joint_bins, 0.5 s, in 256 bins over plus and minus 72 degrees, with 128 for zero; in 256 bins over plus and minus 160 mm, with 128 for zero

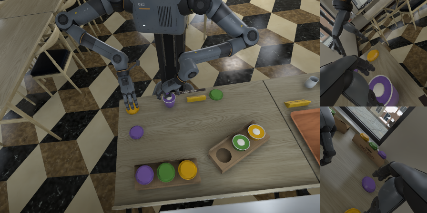R joints 59 68 -92 131 13 -50 79, 486 -68 133, 13 2 -99, 87 47 12, 96, tips 16 -13 122, 29 105 124, 6 107 125, -18 107 121. L joints 7 60 -36 136 57 -56 -12, 399 110 96, 1 -2 -100, -38 93 -2, 94, tips 17 8 123, 29 -102 125, 6 -102 124, -13 -40 67. Torso joints 664. Base. Camera 956 296 881, -50 -23 -83, -25 96 -11

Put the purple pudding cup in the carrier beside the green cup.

128 128 128 128 128 128 128 255 128 128 128 128 128 128 128 128 128 128 128 128 127 125 124 123 124 131 125 215 128 123 128 128 132 128 128 133 128 128 129 128 128 128 128 128
